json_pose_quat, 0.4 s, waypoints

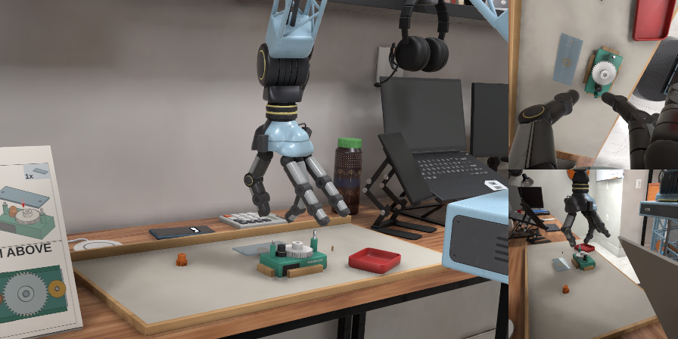R 637 9 137, 0 -5 -100, -99 -10 1, 39, tips 0 -37 176, 30 125 157, 0 25 178, -30 119 162. Base. Camera -203 962 422, 68 -71 -16, -72 -70 5
{"arm": {"position": [0.637, 0.009, 0.137], "rotation": [0.019, 0.743, -0.669, 0.017], "gripper": 0.039, "thumb": [0.000, -0.037, 0.176], "index": [0.030, 0.125, 0.157], "middle": [0.000, 0.025, 0.178], "ring": [-0.030, 0.119, 0.162]}, "base": [0.000, 0.000, 0.000]}

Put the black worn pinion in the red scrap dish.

{"arm": {"position": [0.623, 0.017, 0.123], "rotation": [0.014, 0.653, -0.757, -0.014], "gripper": 0.028, "thumb": [0.000, -0.029, 0.176], "index": [0.030, 0.124, 0.157], "ring": [-0.030, 0.125, 0.157]}}
